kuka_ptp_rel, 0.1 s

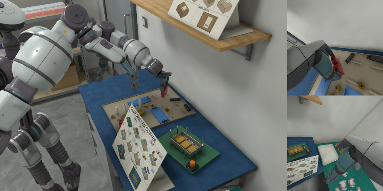R joints 105 38 -60 109 70 -106 61, 637 -106 645, 0 0 -100, 100 0 0, 119, tips 21 -14 152, 30 130 154, 6 130 155. L joints 70 77 -83 98 47 -87 121, 555 659 133, 1 0 -100, 2 -100 0, 45, tips 21 -13 153, 21 -103 155, 9 -55 79. Torso joints 561. Base. Camera 1058 -808 1118, -34 76 -56, 92 38 -6

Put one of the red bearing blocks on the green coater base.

L: PTP_REL {A1 0.91, A2 -0.52, A3 0.97, A4 0.66, A5 0.18, A6 -2.13, A7 -0.85}
L: GRIP(30.5)
